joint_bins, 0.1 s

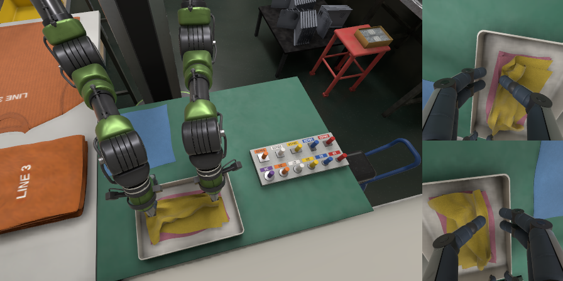R joints -18 36 64 -11 -71 -160, 686 -35 85, -15 0 -99, -99 2 15, 21, tips 0 -20 146, 12 18 146, -12 18 146. L joints -9 32 71 -8 -73 -167, 686 133 85, -15 0 -99, 99 6 -15, 20, tips 0 19 146, 12 -18 146, -12 -18 147. Torso joints 630. Base. Camera 861 95 707, -45 11 -89, 24 97 0

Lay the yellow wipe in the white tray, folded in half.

128 128 128 128 128 128 43 128 128 128 128 128 128 128 128 128 128 128 128 128 128 128 42 128 128 128 128 128 128 128 128 128 128 128 128 128
